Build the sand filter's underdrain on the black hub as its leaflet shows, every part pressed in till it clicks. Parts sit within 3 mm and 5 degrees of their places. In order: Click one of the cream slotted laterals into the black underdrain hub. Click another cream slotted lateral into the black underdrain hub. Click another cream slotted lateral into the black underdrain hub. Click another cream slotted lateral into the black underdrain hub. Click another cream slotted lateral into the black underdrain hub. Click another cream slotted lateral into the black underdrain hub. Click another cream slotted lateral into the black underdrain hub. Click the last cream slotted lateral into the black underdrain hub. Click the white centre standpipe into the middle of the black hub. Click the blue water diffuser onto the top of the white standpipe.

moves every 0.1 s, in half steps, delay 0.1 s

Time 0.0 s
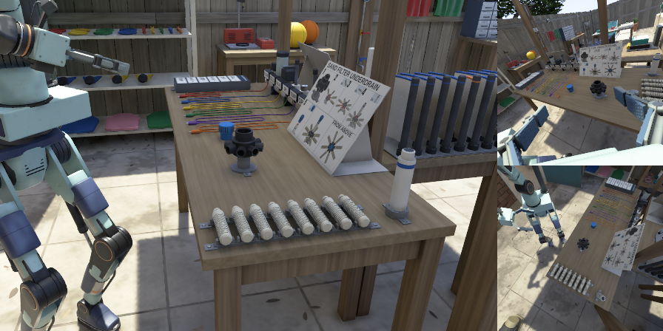C526 R425550487563537568574500432138e359463498

hold
R508508499500502500500
R522520494499504502484
R534532487497512508500
R545542483495524514476
R543542484495530516500
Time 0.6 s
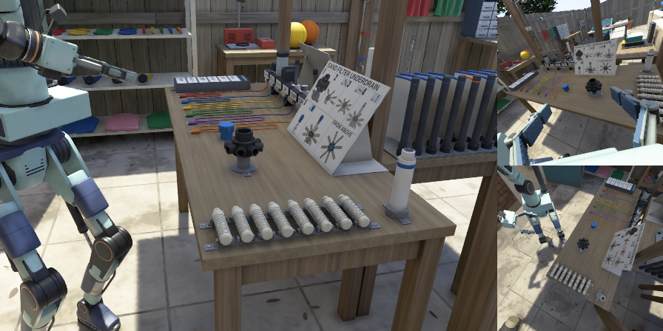C526 R430555485566541564569502428122e361464497

R539536487496534519489
R533532485495534521500
R531530488496534519487
R532530486496534519500
R532532486498534520487
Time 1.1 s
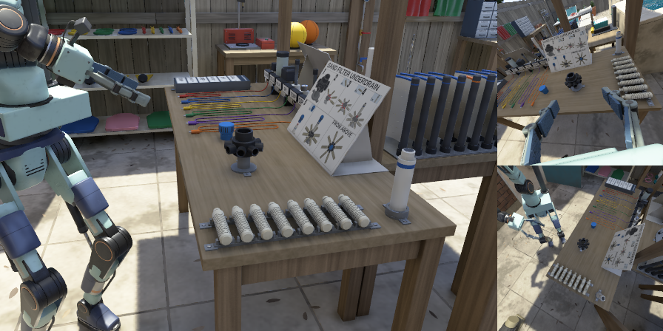C526 R440565481573555540542509410094e361462503

R531530488499534519500
R533532489500534517487
R534530487500534517500
R531532488500534517486
R531532488501536516500
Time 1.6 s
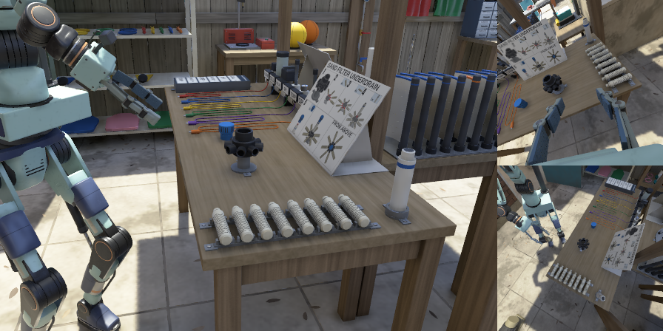C526 R450574478572568517510514401074e361461509

R534532487502536514486
R534532487502536514500
R535532486502536511487
R534530487501536508500
R532532486501536508490
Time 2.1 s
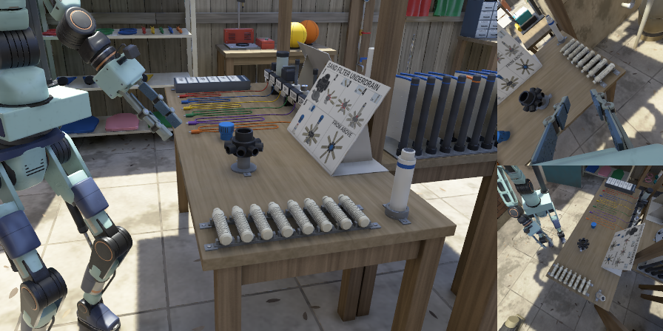C526 R459583474565576495475515404047e367462510

R531530488501534508500
R527526490501530506493
R524524490499530504500
R527524490499530504500
R530526489498532503500
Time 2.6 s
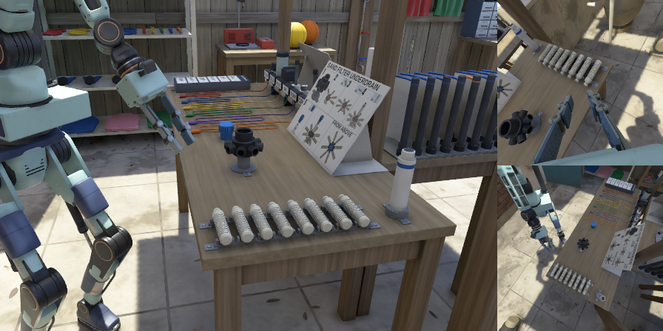C526 R466591471555580478447514417034e379465512

R529528487496534505500
R534526487495536504500
R533526485493538503500
R535528486492538501500
R534530487492538501500e566560565
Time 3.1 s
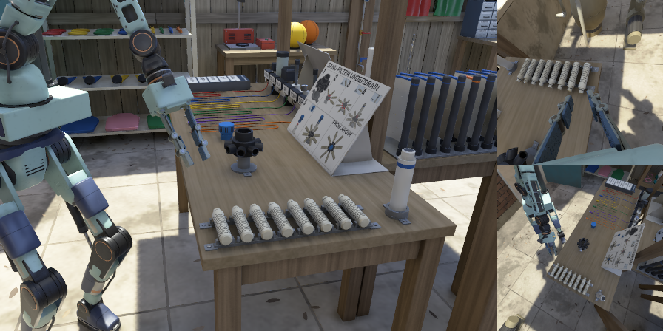C526 R475598468542581459422509438034e399474531

R532534486490538503500
R532534483490536503500e557562527
R535538483492534504500e555564505
R536546477491532506500e558570485
R532548476492524504500e550562475
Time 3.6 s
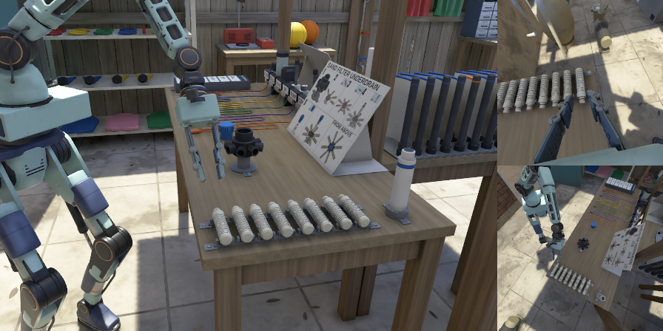C526 R484608464522578442405502468034e416491541

R519538477494514501500e533542472
R507522483e514518478
Re503504490
R501502498
R500500500
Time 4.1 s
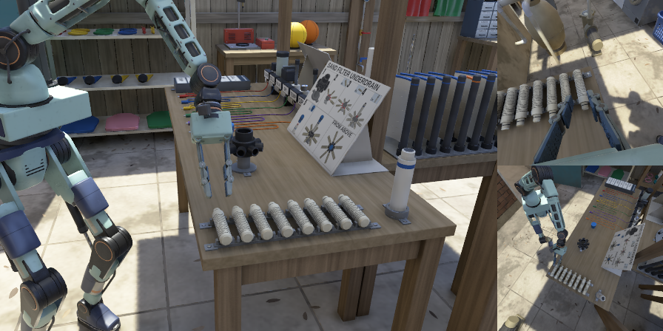C526 R488615459515576437403500476034e423501535

hold
R500504497
R500512490
R501526478
R503538468
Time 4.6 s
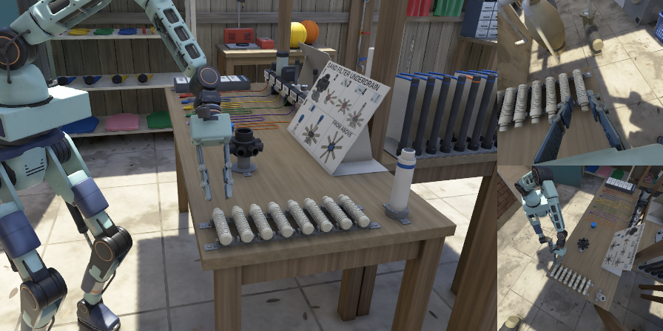C526 R488617458515576437403500476034e424501534

R506546465
R507546463
R507538470
R505526479
R501514488
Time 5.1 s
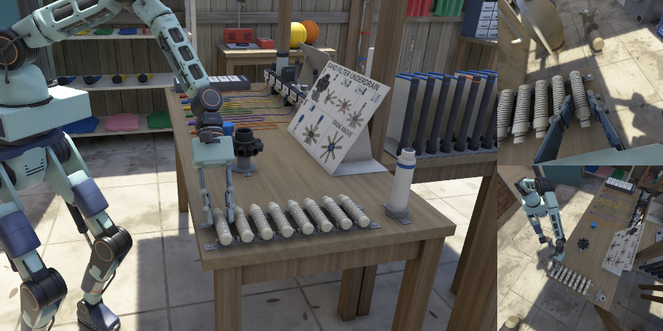C526 R490628449515577437403500476034e429511529

hold
hold
hold
R502500501501500498466
hold
hold
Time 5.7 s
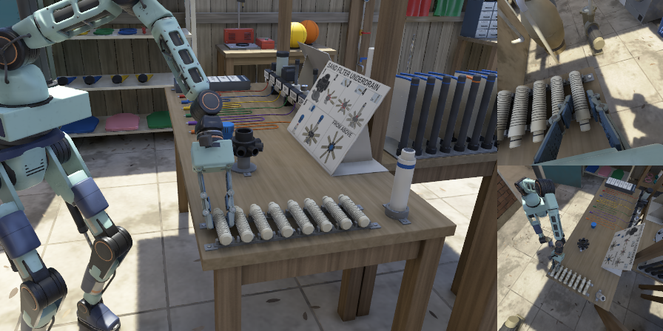C526 R490629448516577438403500476034e430513528

hold
hold
hold
hold
hold
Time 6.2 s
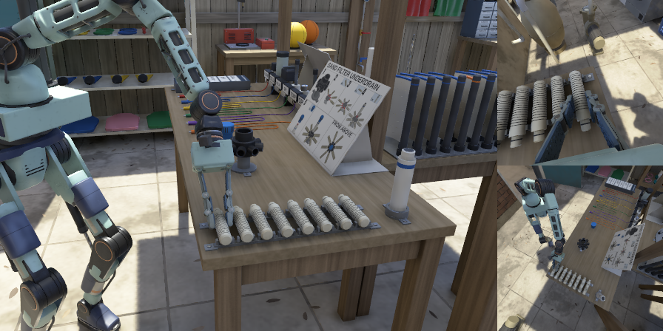C526 R490629448516577438403501476026e430513528

R500484500
R502464501
R512444518497498500500
R521434540493494500500e482466542
R535444565485490497500
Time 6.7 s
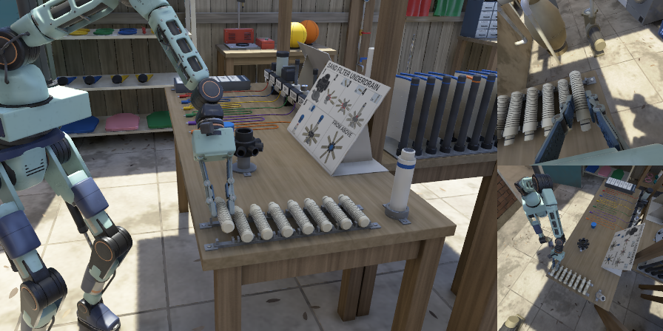C526 R492620451517576437403501475026e427507528

R544460579479486495500
R550474588479482495500
R550480591485482494500
R549484590491482496500
R549484590498480499500
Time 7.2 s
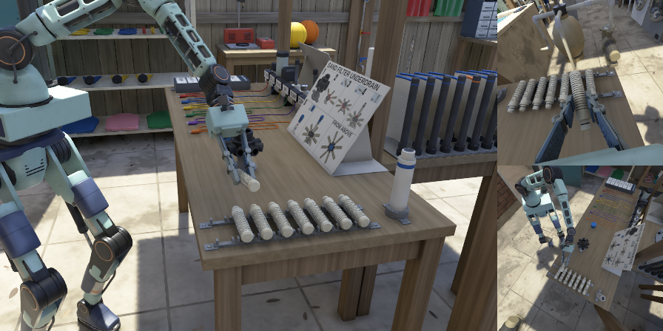C526 R503611473530565430408500461026e424508551

R550484591506480502500e487484515
R549484590511482505500
R548492594516482509500
R546498590519482511500
R533520573516486509500
